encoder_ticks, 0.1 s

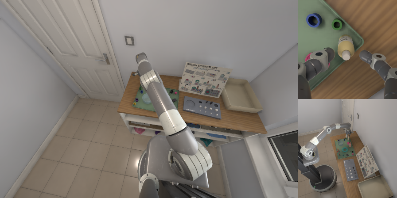R joints -34 72 -25 44 5 78 -41, 750 327 947, 3 2 -100, 83 56 4, 45, tips 0 -35 176, 30 123 159, 0 33 178, -30 125 157. Torso joints 866. Base. Camera 11 166 1723, 56 7 -83, 13 -99 0
1657,2868,1761,2544,2101,2937,1586,45,0,-35,176,30,123,159,0,33,178,-30,125,157,866,0,0,2048

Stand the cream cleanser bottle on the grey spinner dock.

1658,2876,1765,2549,2106,2920,1590,45,0,-35,176,30,125,156,0,33,178,-30,125,157,866,0,0,2048
